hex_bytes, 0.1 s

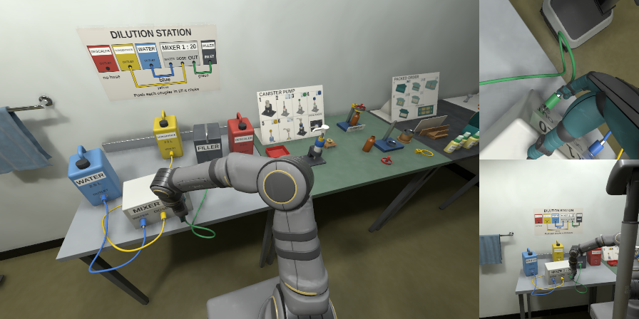R -213 562 409, -32 62 72, 25 79 -56, 81, tips 13 -12 103, 18 82 106, 4 85 105. Base. Camera 658, 0 65 76, 100 0 0

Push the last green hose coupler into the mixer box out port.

8008008008008008002A5800817801800800800800800800800800800
